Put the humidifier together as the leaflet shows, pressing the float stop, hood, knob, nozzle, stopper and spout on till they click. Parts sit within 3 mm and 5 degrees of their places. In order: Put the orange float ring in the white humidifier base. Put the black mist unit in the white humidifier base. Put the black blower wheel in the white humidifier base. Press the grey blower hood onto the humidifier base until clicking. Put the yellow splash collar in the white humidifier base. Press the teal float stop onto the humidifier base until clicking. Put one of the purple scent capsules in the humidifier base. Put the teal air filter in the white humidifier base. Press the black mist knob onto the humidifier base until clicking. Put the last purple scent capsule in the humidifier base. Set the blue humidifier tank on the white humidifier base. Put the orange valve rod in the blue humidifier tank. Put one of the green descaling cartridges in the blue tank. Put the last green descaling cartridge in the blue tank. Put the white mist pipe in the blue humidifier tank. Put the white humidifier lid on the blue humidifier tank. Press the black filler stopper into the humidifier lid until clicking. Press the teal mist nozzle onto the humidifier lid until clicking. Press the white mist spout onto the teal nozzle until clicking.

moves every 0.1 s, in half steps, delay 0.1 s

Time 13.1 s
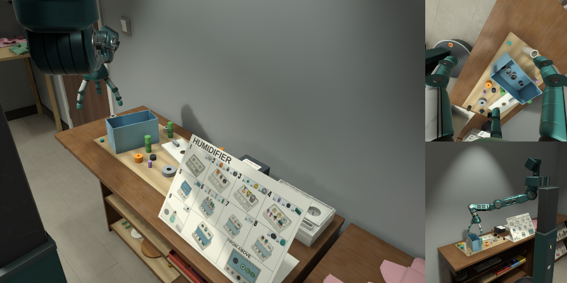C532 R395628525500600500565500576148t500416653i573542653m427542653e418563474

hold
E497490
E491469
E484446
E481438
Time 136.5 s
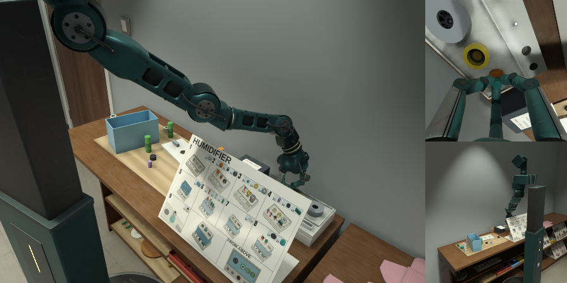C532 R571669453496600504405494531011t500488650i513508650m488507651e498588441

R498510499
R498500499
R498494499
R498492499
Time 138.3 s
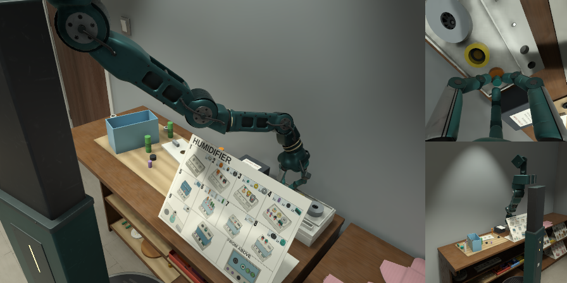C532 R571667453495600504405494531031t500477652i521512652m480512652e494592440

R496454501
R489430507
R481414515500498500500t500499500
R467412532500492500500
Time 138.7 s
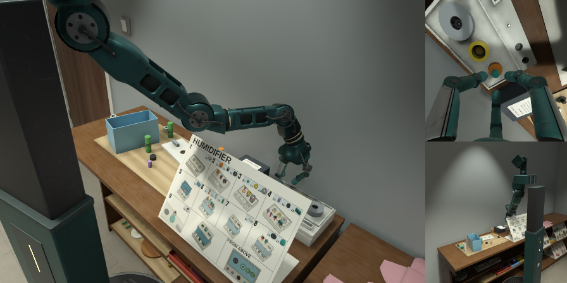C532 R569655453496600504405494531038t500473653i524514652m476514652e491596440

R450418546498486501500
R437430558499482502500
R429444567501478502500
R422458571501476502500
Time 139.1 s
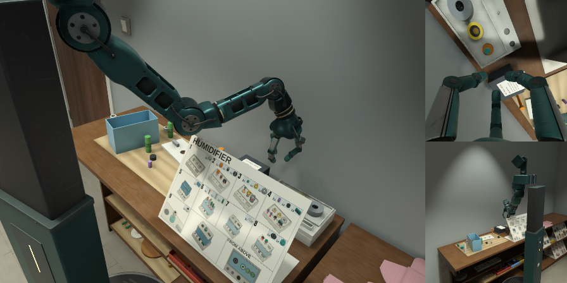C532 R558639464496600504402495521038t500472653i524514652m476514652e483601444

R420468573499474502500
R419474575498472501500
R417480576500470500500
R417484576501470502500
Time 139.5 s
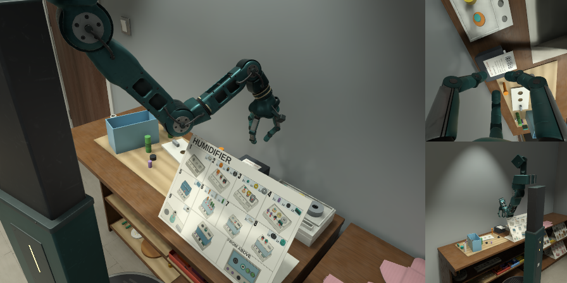C532 R541632479496600502400496501038t500472653i524514652m476514652e474606450

R417488576501468502500
R417492578501468502500
R417498576501468502500
R417498576500466500500
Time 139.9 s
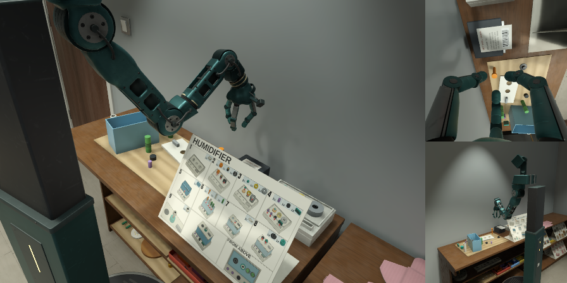C532 R523629495495600501402496478038t500472653i524514652m476514652e466608456

R417500576500466500500
R417504576501466502500
R419506575501466502500
R419508575501466502500
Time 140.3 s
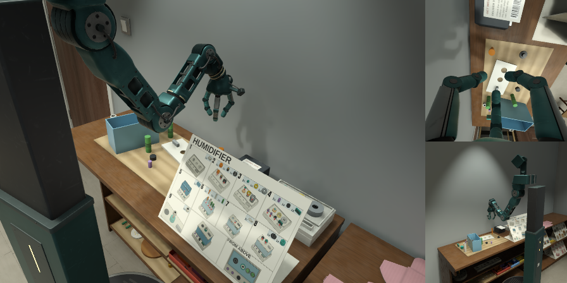C532 R505630512495600499411496454038t500472653i524514652m476514652e458609461

R417508576501468502500
R417510576501468502500
R418512574501466502500
R418514574501466502500
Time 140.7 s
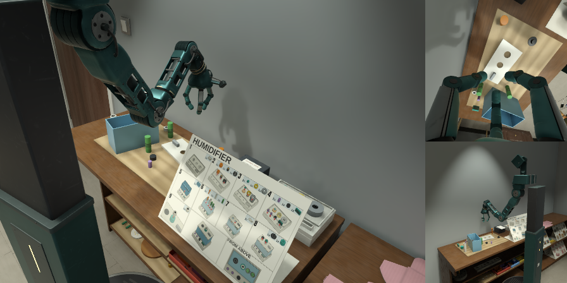C532 R488632528495600498425495434038t500472653i524514652m476514652e452607468

R419516575502468501500
R419520575502470501500
R419522575502470501500
R420522573500472500500
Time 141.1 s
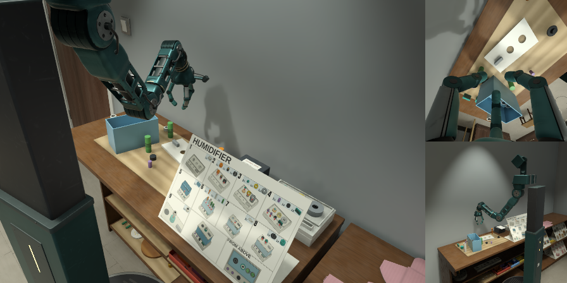C532 R470636544495600497443494418038t500472653i524514652m476514652e445604475

R420524573500474500500
R420528573502474501500
R422532571502476501500
R427538567502478501500
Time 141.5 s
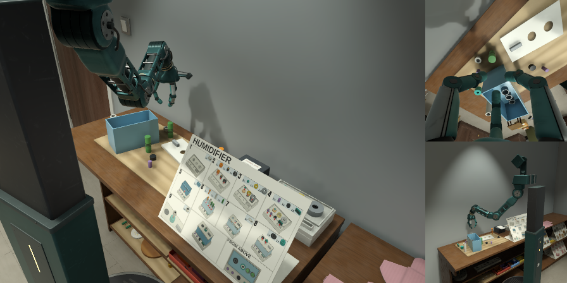C532 R452642560495600495461494408038t500472653i524514652m476514652e439597484

R433542561502482501500
R450544546502488501500
R469540531502494501500
R488524516
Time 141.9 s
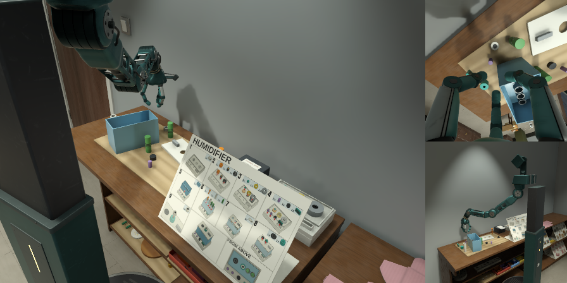C532 R439651571495600494472493404038t500472653i524514652m476514652e434588492

R499508504
hold
hold
hold
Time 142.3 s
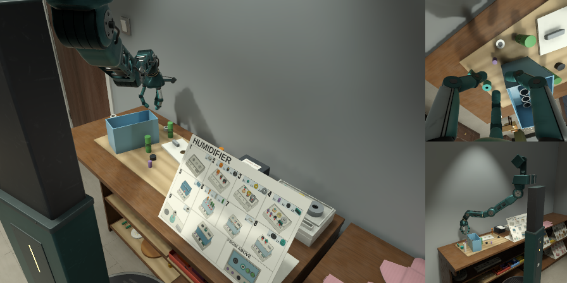C532 R439653572495600495473494404038t500472653i524514652m476514652e434588493

R500510500e500508500
R500524500e500524500
R502540499e501536502
R502550499e501538502
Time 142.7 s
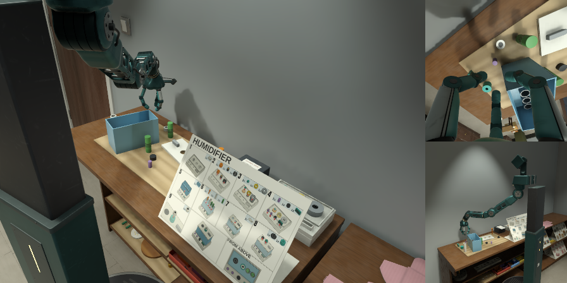C532 R439656572495600495472494404038t500472653i524514652m476514652e434592493

R500546500e501538502
R500540500e501538502
R500536500e500538500
R500536500e500538500
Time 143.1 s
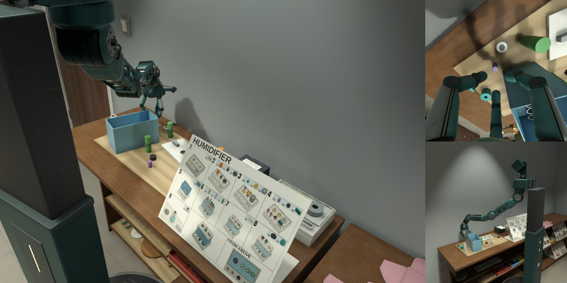C532 R439666572495600495472494404038t500472653i524514652m476514652e434600493

R500536500e500538500
R500532500e500538500
R500520500e500536500
Re500520500
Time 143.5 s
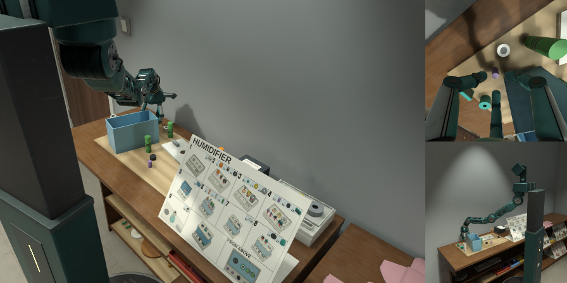C532 R439673572495600495472494404038t500472653i524514652m476514652e434608493

hold
hold
hold
hold
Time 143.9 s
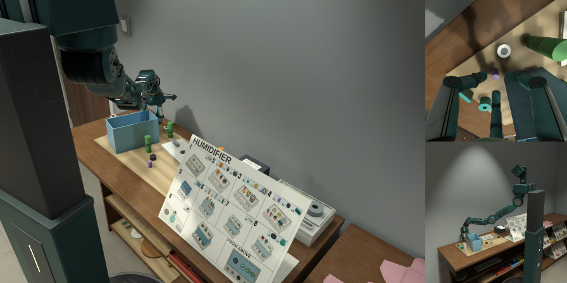C532 R439674572495600495472494404038t500472653i524514652m476514652e434609493

R500508500t500505500i496498500m503498501
R499516498
R499522498t500505500i496498500m504498500
R499522498t500505500i496497500m505497500
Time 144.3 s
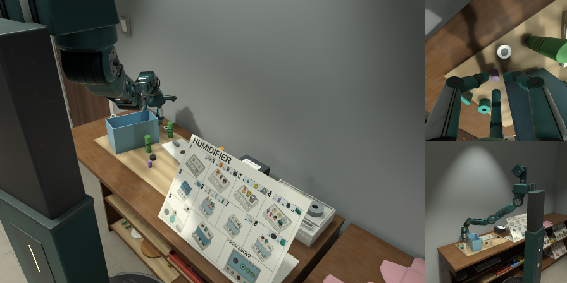C532 R439677572495600495472494404030t500477653i520512652m479512653e434608493

R500516500t500505500i496498500m505497500
R501512502t500505500i496497500m505497500
Rt500505500i495497500m505497500
Rt500505500m505497500
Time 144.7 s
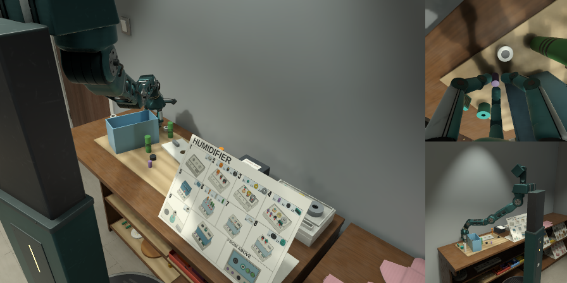C532 R439679572495600495472494404018t500483653i515509653m485509653e434607494

Rt500505500i495497500m505497500
Rt500505500i495497500m505497500
Rt500504498i495497497m506497497
Rt500509494i488493492m513493491
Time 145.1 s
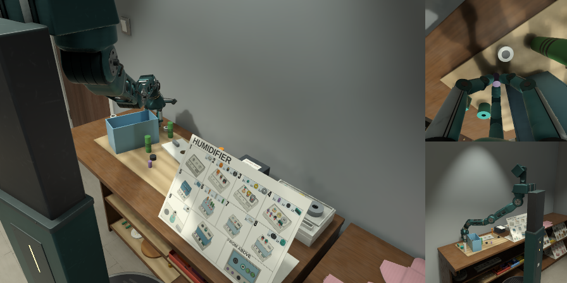C532 R439679572495600495472494404012t500486654i513507654m487507654e434607493

Rt500514491i482489487m519489486
Rt500515492i481489488
hold
Rt500514493m518490489
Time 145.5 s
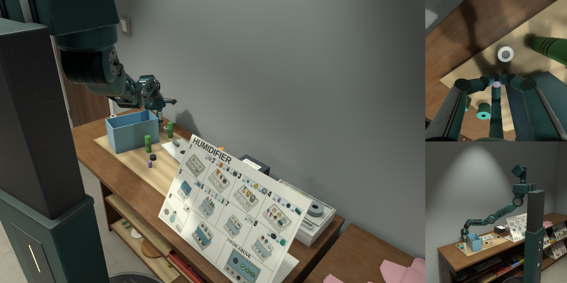C532 R439679572495600495472494404010t500487652i512507652m488507652e434607493

hold
R500492500e501492502
R500478500e501478502
R500464500e501462502
R499452498e500456500
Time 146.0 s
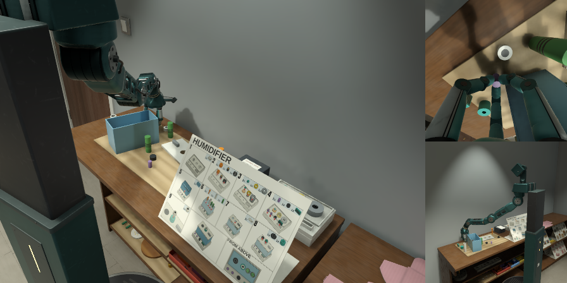C532 R439675572495600495472494404010t500487652i512507652m488507652e434603493

R499444498e499456498
R499444498e499458498
R500450500e500454500
R500454500e501452502
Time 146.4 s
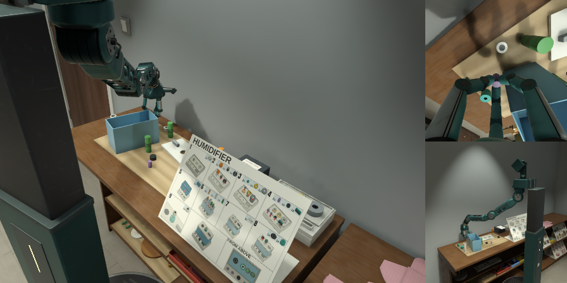C532 R439662572495600495472494404010t500487652i512507652m488507652e434594493

R500454500e501452502
R502456499e501454502
R502458499e501454502
R500464500e501452504
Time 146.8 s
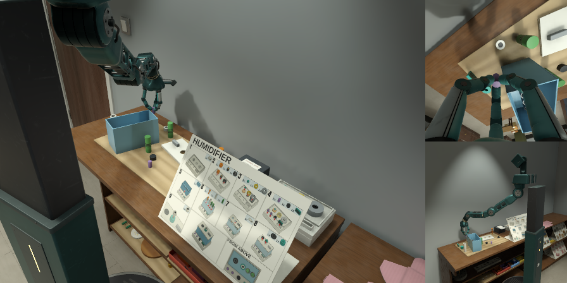C532 R439653572495600495472494404010t500487652i512507652m488507652e434584493

R500476500e499460504
Re499482502
hold
hold
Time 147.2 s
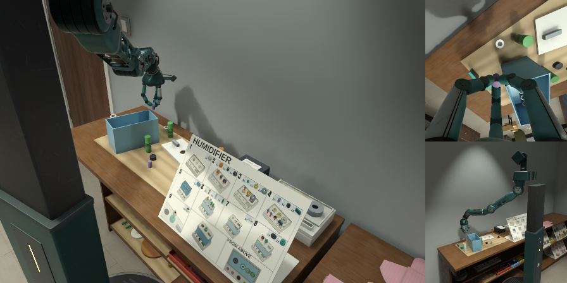C532 R439651572495600495472494404010t500487652i512507652m488507652e434579493

hold
hold
R511490487500504500500
R525480471499508498500
R543482451498518499500
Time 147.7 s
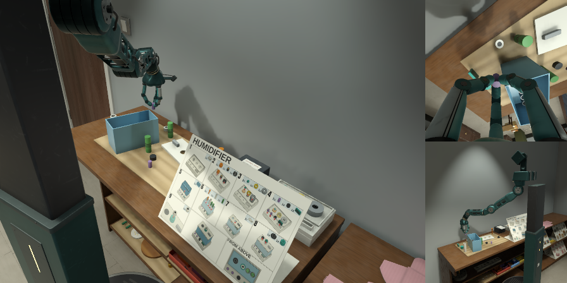C532 R440649571495600496471494405010t500487652i512507652m488507652e435584490

R555486436498528499500
R565490425498534499500
R570492419498538499500
R572496419497542497500
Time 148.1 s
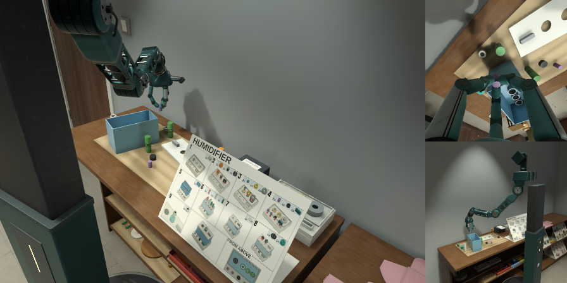C532 R452646557495600496451494413010t500487652i512507652m488507652e439596477

R572498419497544497500
R572500419497546497500
R573502418497548497500
R573502418497550497500
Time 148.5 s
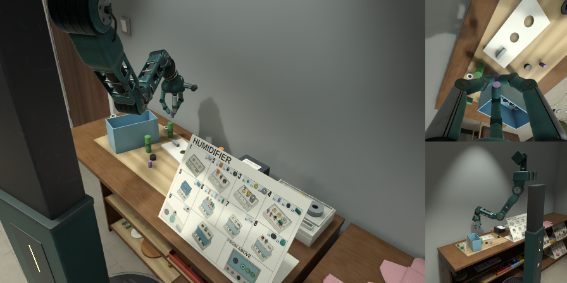C532 R470646537496600497423495437010t500487652i512507652m488507652e442603465

R572502419497550497500
R572504419497552497500
R572504419497552497500
R572504419499552496500
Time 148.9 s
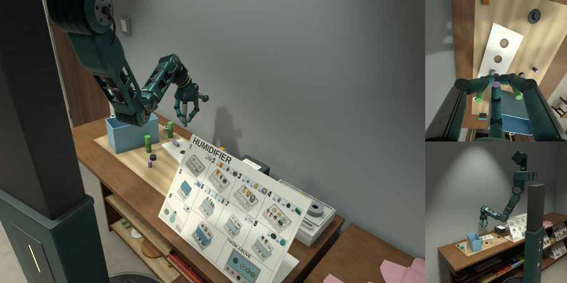C532 R483646522496600497406496466010t500487652i512507652m488507652e446606457

R572506419499552496500
R572506419497554497500
R572506421497552497500
R570508421499552496500
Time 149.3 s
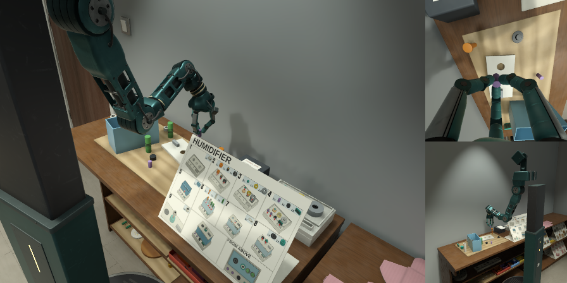C532 R498647504497600498400497505010t500487652i512507652m488507652e450607452

R570510419499552498500
R572510419498552499500
R572510419498550499500
R572510421499548496500
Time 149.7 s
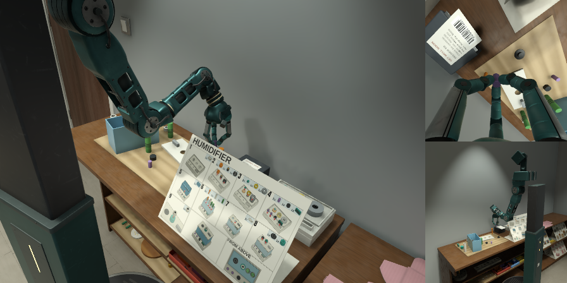C532 R516650484498600499412499547010t500487652i512507652m488507652e456607448

R570510421499548496500
R570512419499548498500
R570514419499546498500
R570518421499542498500
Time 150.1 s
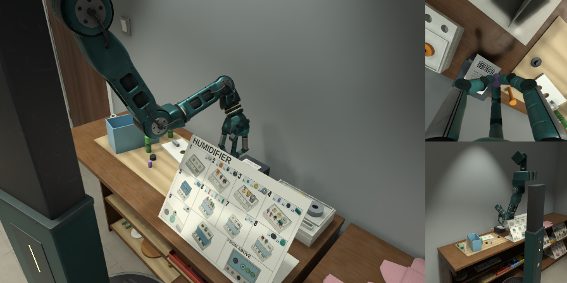C532 R529652469499600500430499572010t500487652i512507652m488507652e465604445

R570520421499542498500
R568524422499540498500
R567526426499536498500
R557532435499528498500i482488488
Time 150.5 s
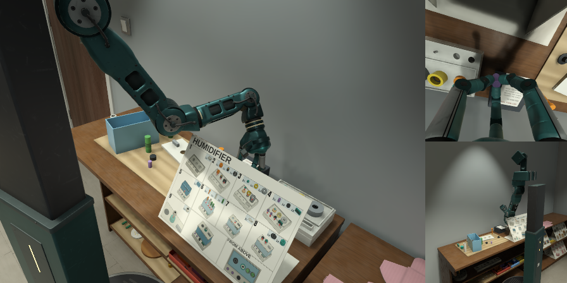C532 R544657452499600500455500589010t500487652i512507652m488507652e477599442

R546536448499522498500
R525538471
R511536489
R501526498
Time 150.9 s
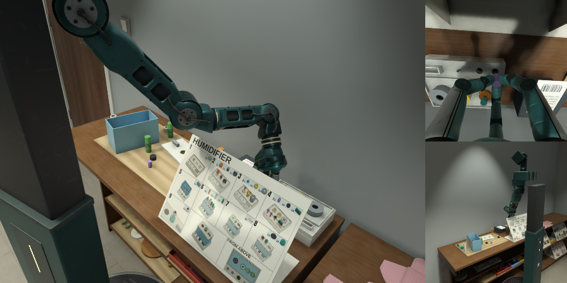C532 R552665443499600500467500594010t500487652i512507652m488507652e485593441

R500510500
hold
hold
R500500500
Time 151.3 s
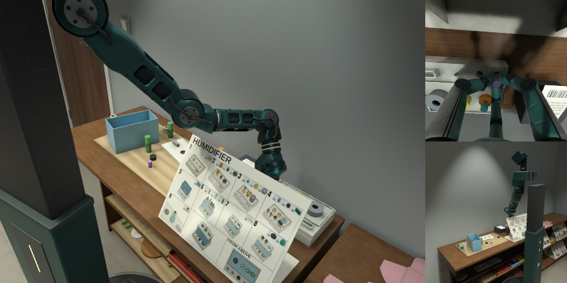C532 R552667443500600500467500594010t500487652i512507652m488507652e486593441

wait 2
R500502500504500499500
R499506498508500498500
R499510498508500498500
R500510500
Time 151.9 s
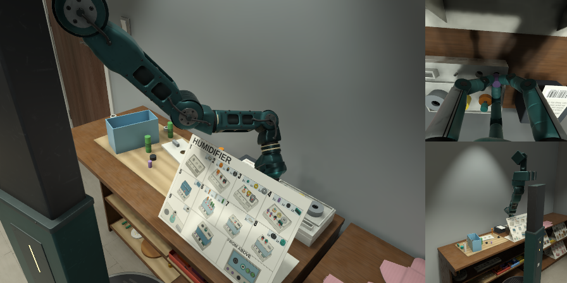C532 R552669443501600504467497594010t500487652i512507652m488507652e485594439

R500510500502500501500
R500508500i482488488m517490490
R500510500i482488488
R500508500i482488488
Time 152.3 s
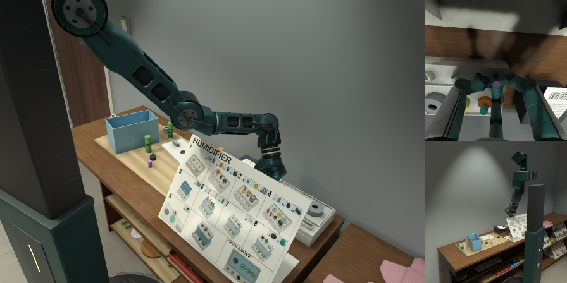C532 R552670443500600505467495594010t500487652i512507652m488507652e485593439

R500508500i482488488
R500508500i482488487
R500506500i482488487
Ri482488488
